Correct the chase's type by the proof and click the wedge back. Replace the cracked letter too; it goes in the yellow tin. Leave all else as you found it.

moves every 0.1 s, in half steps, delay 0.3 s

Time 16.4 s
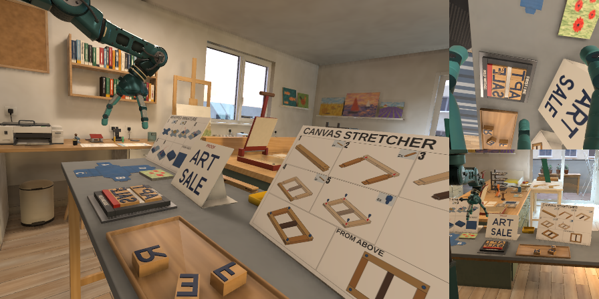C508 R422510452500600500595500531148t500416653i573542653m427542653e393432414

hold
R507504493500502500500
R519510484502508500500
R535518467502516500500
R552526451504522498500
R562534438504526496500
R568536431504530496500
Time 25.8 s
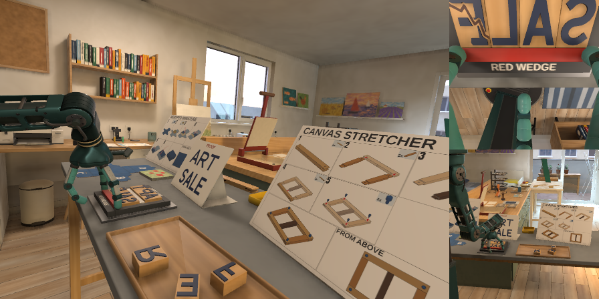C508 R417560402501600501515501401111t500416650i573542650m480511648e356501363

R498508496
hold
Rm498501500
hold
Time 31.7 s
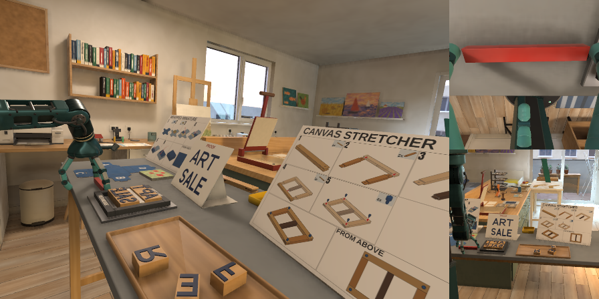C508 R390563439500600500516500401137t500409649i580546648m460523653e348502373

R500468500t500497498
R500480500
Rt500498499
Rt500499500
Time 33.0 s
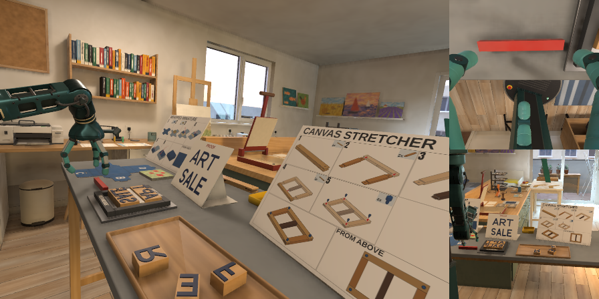C508 R393548438501600500516500401108t500429653i565537653m464521653e349501374

R603514464t500512500i490494500
R595514465502500498500t500511500i490494500
R586512470t500509500i490494500
R564508478502500496500t500510500i490494500
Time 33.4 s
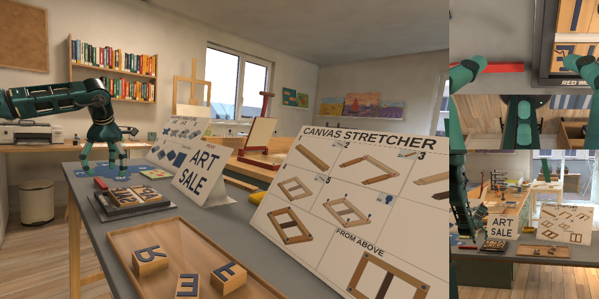C508 R412548432502600501516501401091t500441653i554531653m465520653e359499375

R543504486t500511500i490494500
R519502492t500502499i498499499m503498499
Rt500508498i489494498m512493497
Rt500503500i497498500m499500500
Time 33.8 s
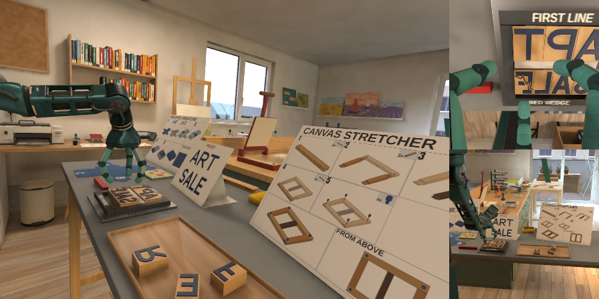C508 R428550426503600503516502401073t500453653i542524653m465520653e370493376

Rt500506499i493496499m505497499
Rt500508501i493496501m490506501
Rt500507503i495497502m487508502
Rt500507503i495497502
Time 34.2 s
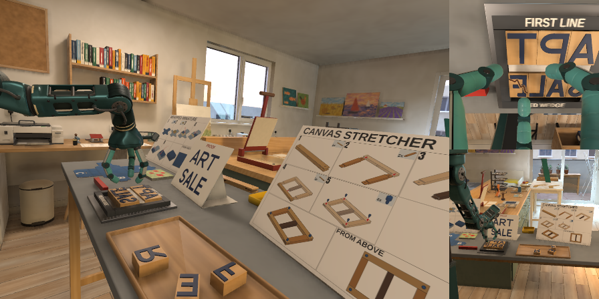C508 R430551426504600503516502401059t500461652i534520652m470517652e372493376

Rt500507503i494497502m487508501
Rt500511501m486508500
Rt500512499i494497501m486508499
Rt500514497i493496501m489506499
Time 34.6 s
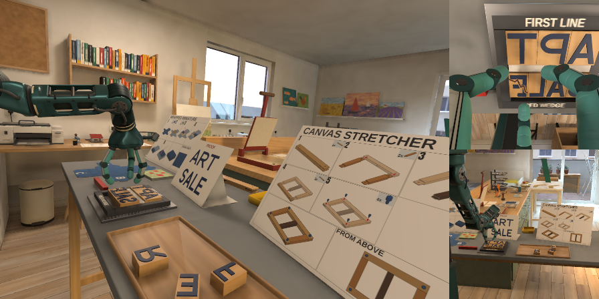C508 R430551426504600503516502401059t500469655i529517653m458524654e372493376

Rt500511497i493496500
Ri492495499
Ri491495498
Ri492495498
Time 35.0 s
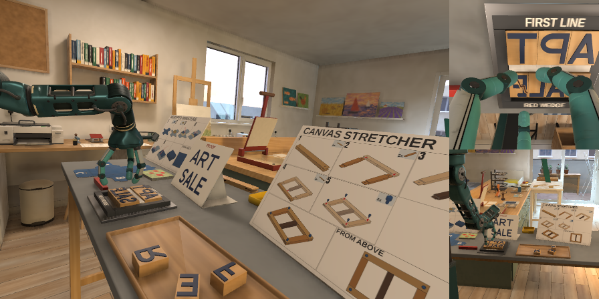C508 R430551426504600503516502401055t500483653i522513655m444532653e371493376

hold
hold
R500514500
R500528500498502502500
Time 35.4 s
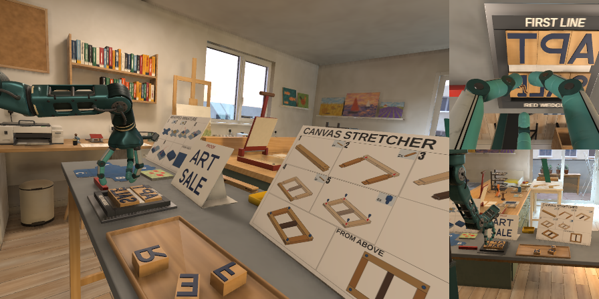C508 R429551426504600503516502401045t500488652i512507653m443533653e371493376

R500534500
R500528500498500502500
R494518497
R487508491
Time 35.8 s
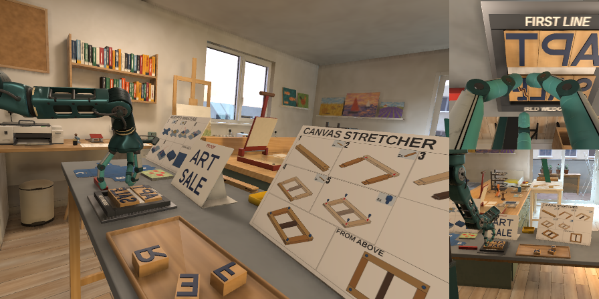C508 R429554426503600502515501401044t500488652i511506653m442533653e372492376

R483504486
R482504484t500499501
R487504489
hold
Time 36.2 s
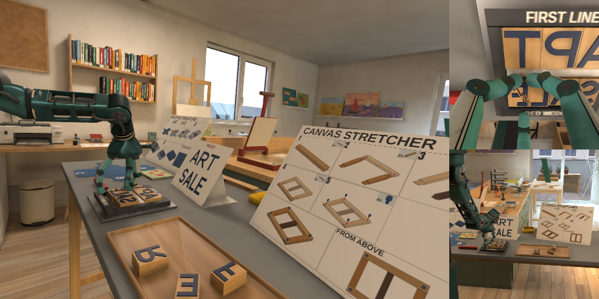C508 R428557425502600501515501401044t500488652i510506653m442533653e372493376

R496506504498500504500
R497508508496500504500
R495512511496500504500t500501500i501500500
R497510506496500504500t500501499
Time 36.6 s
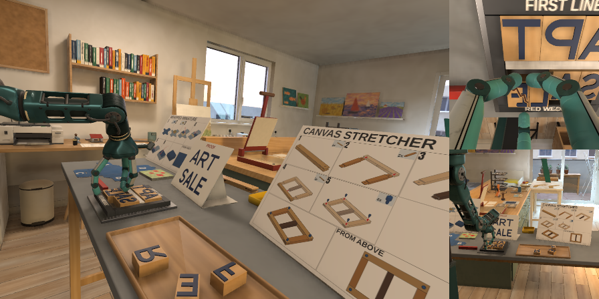C508 R426557423502600502515501401044t500487653i510506652m442533653e369494375

R498506504
R500504500m499500500
hold
R500502500
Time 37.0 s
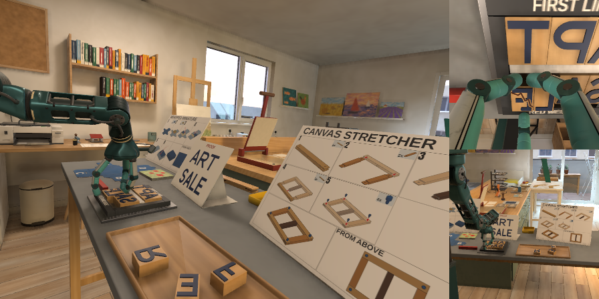C508 R426559425499600499515499401044t500488653i511506653m442533653e371493377

Rm499501500
R500502500498500502500i499500500
R502500500497500506500
R502500502496500504500
Rt500499501
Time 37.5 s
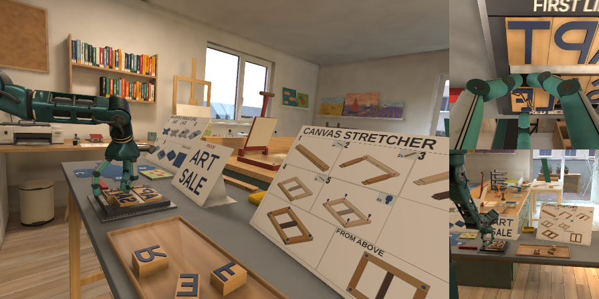C508 R426560425498600498515499401045t500488652i511506653m442534652e372492377

Rm501500500
hold
Rm508495500
Rm514492501
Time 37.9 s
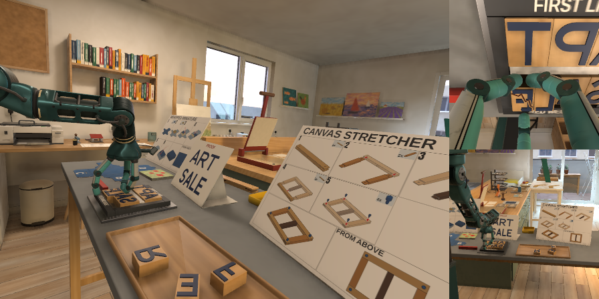C508 R426560425496600496515497401045t500488653i510506652m441534653e374491378

R500500500t500501499m514492501
Rm513492500
Rm513492500
Rm513492500
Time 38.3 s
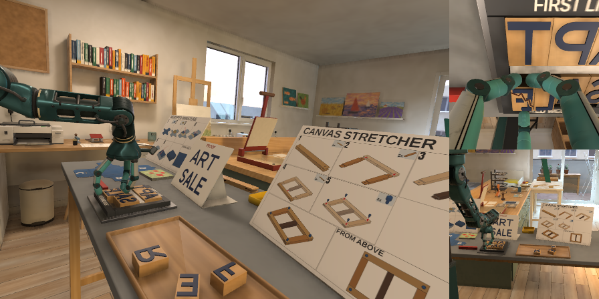C508 R426560425496600496515497401040t500487653i510506652m448530653e374491378

Rm513492499
Rt500502499i499500499
hold
Rt500503499
Ri498499499
hold
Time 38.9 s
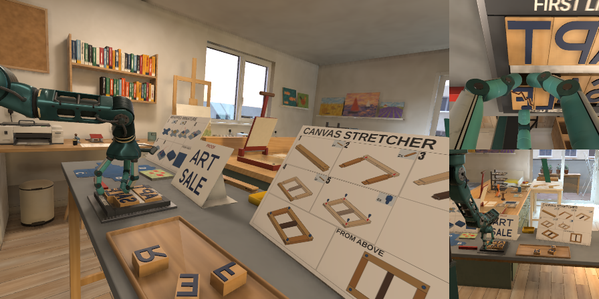C508 R426559425495600496515497401038t500487653i511506653m451528653e374491378

hold
R500480500
R500456500
R502430500
